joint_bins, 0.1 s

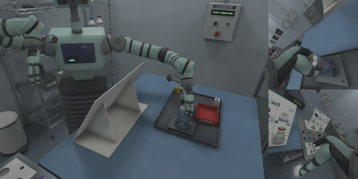R joints 110 66 -71 119 -133 104 -134, 473 -119 1133, 0 0 -100, 100 0 0, 81, tips 13 -10 103, 18 89 104, 3 89 105. L joints 36 77 -16 82 96 -74 24, 556 499 956, -1 0 -100, -100 5 1, 42, tips 18 -14 104, 20 -68 105, 4 -68 105. Torso joints 230. Base. Camera 1164 127 1454, -85 17 -50, 19 98 2

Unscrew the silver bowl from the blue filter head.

128 128 128 128 128 128 128 255 128 128 128 128 128 128 128 128 128 136 128 116 136 108 108 192 84 127 128 129 128 129 128 128 128 128 128 128 128 128
